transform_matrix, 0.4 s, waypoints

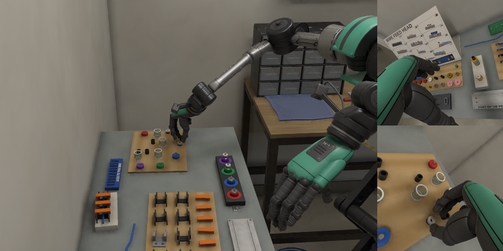R 432 -591 37, 0 0 -100, 23 -97 1, 19, tips 15 30 124, 23 64 126, 6 64 125, -10 40 66, -21 39 59. L 564 191 321, 0 0 -100, -100 0 0, 96, tips 15 12 123, 21 -106 124, 4 -106 125, -13 -107 122, -28 -104 102. Base. Camera 1029 693 827, -39 -79 -47, -90 44 0
right matrix: 0.973 0.231 0.005 0.432 0.231 -0.973 -0.004 -0.591 0.004 0.005 -1.000 0.037; gripper: 0.019; thumb: 0.015 0.030 0.124; index: 0.023 0.064 0.126; middle: 0.006 0.064 0.125; ring: -0.010 0.040 0.066; little: -0.021 0.039 0.059
left matrix: -0.001 -1.000 -0.002 0.564 -1.000 0.001 -0.002 0.191 0.002 0.002 -1.000 0.321; gripper: 0.096; thumb: 0.015 0.012 0.123; index: 0.021 -0.106 0.124; middle: 0.004 -0.106 0.125; ring: -0.013 -0.107 0.122; little: -0.028 -0.104 0.102
base: 0.000 0.000 0.000

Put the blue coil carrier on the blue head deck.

right matrix: 0.973 0.232 0.006 0.432 0.232 -0.973 -0.004 -0.590 0.005 0.005 -1.000 0.021; index: 0.024 0.065 0.125; little: -0.022 0.039 0.059
left matrix: -0.001 -1.000 -0.002 0.564 -1.000 0.001 -0.002 0.192 0.002 0.002 -1.000 0.321
